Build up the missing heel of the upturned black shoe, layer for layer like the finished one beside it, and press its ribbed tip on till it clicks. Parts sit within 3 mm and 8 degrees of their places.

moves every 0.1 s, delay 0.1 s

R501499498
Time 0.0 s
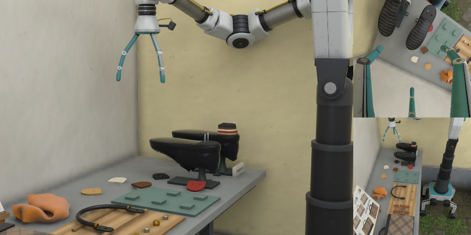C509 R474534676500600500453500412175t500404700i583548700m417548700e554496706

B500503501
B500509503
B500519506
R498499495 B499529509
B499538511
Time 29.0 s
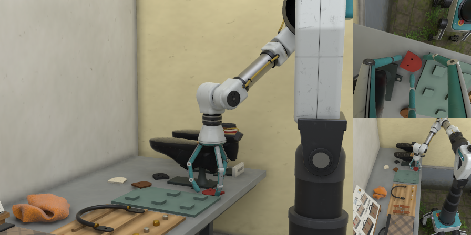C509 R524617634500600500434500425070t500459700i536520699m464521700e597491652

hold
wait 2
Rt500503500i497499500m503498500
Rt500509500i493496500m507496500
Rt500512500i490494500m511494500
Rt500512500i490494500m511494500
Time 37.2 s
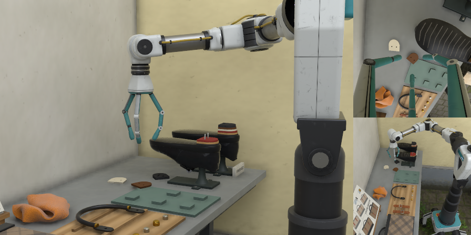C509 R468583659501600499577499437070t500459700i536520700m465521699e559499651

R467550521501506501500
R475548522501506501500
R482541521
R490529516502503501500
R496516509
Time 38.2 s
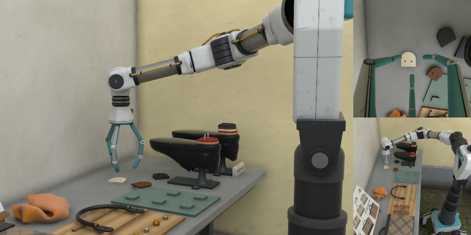C509 R452607670500600500570500429070t500459700i536520700m465521699e538511641

hold
R496506499
R492515500
R490522500
R492522500
R496518499
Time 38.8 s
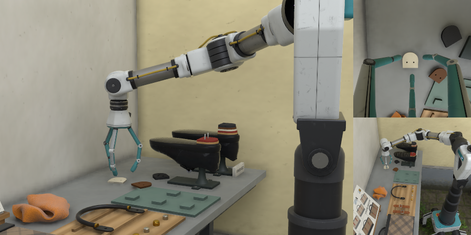C509 R450612670500600500571500429070t500459700i536520700m465521699e534513639

R499513499
R501508499
hold
hold
hold
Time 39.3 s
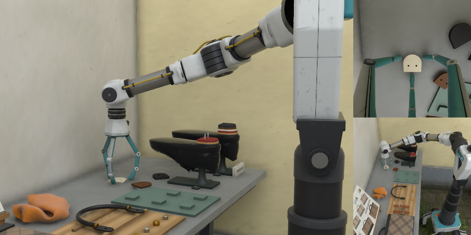C509 R448618671500600500570500429070t500459700i536520700m465521699e530516635

Rt500503500i497499500m502498500
R501497498t500509500i492496500m507496500
Rt500513500i489494500m510494500
Rt500513500i489494500m511494500
Rt500501500i499499500m501500500
Rt500506498i491494497m508495498
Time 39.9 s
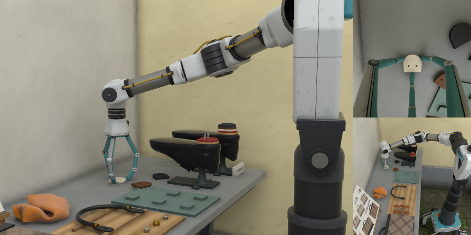C509 R448617670500600500570500429052t500469700i529517700m471517700e531516636

Rt500507497i490493496m509494497
Rt500509498i489493497m510494497
hold
Rt500506499m508496499
Rt500507498i491495498m509495498
Rt500508498i489494497m511494497
Rt500509498i488493497m512493497
Rt500510498i487492497m513492497
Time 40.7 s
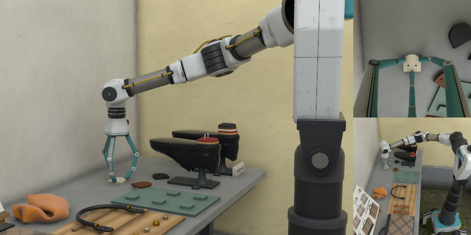C509 R448617670499600500570500429043t500473699i524514698m475515699e530516636

Rt500511497i485491496m515491496
Rt500512497i484490496m516490496
Rt500514497i482489495m518490495
R502496498500501500500t500515496i481489494m519489494
R502488498500502500500
R504474497500508500500
R508457494500516500500e517480516
R515446489500525500500e528475522
R523441484500533500500e537473525
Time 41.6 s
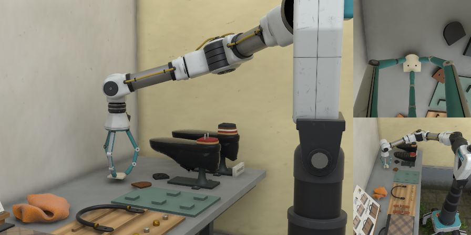C509 R449611670500600500565500424043t500473698i524515699m475515699e534513639

R531442481500538500500
R538445479500541500500
R545450479500544500500
R551455479499545500500
R556461481499546500500
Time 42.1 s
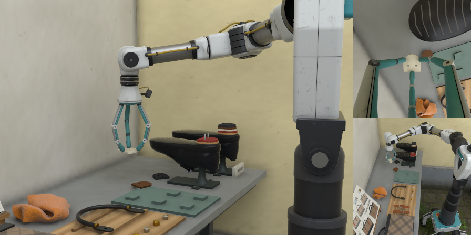C509 R461588663499600501517502401043t500473698i524515699m475515699e553502649

R560466483499546500500
R564472487499546499500
R566477490498545499500
R567482494498543500500
R568485497499540500500
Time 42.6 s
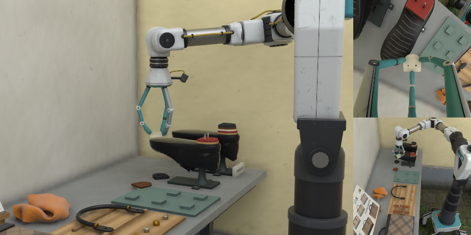C509 R486574657499600502453501412043t500473698i524515699m475515699e579494654

R563489499499535500500
R554492501499528499500
R538496500499519499500
R521497500
R509498499
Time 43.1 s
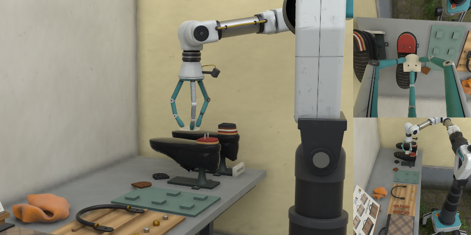C509 R510570657499600501418500443043t500473698i524515699m475515699e602483651

hold
hold
R501499499
hold
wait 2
R511499497
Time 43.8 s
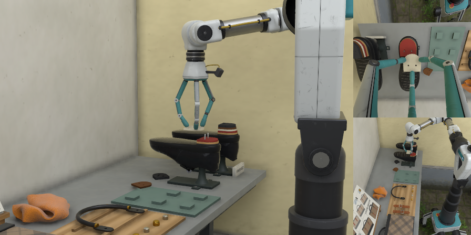C509 R513570657500600501416500446043t500473698i524515699m475515699e604483650

R521499496e521493494
R528499496500500501500e528490491
R528500495e525493491
R521502496e518494493
R513504497
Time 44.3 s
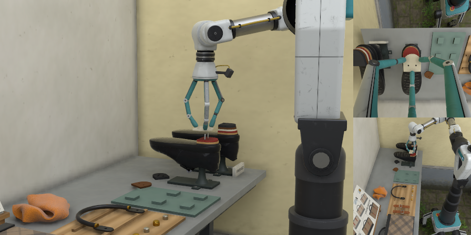C509 R521571656499600501416500446043t500473698i524515699m475515699e611480648

R507505498
R503506498
R502507498
R501507498
hold
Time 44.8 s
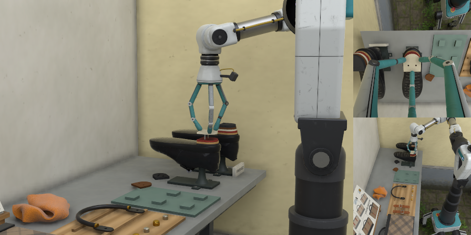C509 R523574656499600501416500446043t500473698i524515699m475515699e613479647

R500502499
hold
hold
hold
R501504498
R501510498
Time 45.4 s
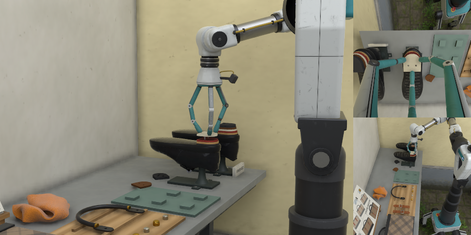C509 R523575656499600501416500446043t500473698i524515699m475515699e613479647

R501510499
hold
R501501499
hold
hold
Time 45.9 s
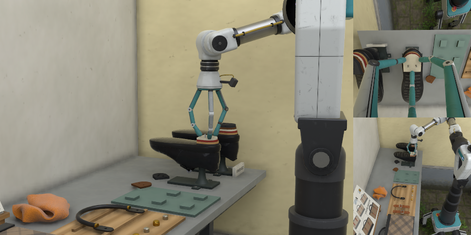C509 R523578656499600501416500446043t500474698i524515699m475515699e612479648

hold
Rt500514496
Rt500508498i488492497m513493497
Rt500496500i501500499m500500499
Rt500488501i509505501m492505501
Rt500486501i511506501m490506501
Rt500489501i510506501m489506501
Rt500497500i503502500m496502500
Rt500501500m500500499
